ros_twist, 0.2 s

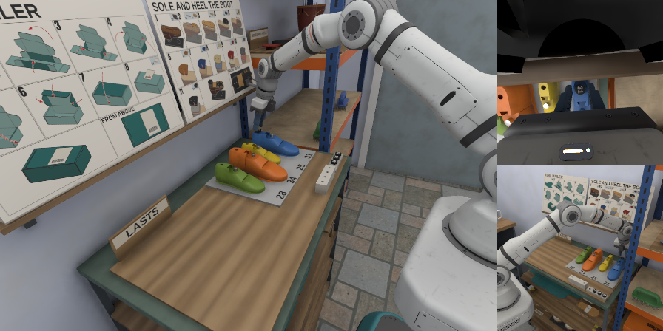R 788 -146 113, 25 7 -97, 25 -97 0, 30. Base. Camera 145 565 501, 61 -61 -51, -73 -68 -7

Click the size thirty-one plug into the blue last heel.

twist: {linear: {x: 0.016, y: 0.004, z: 0.002}, angular: {x: 0.00, y: 0.00, z: 0.00}}
gripper: {position: 0.030}
cmd_vel: {linear: {x: 0.000, y: 0.000}, angular: {z: 0.00}}
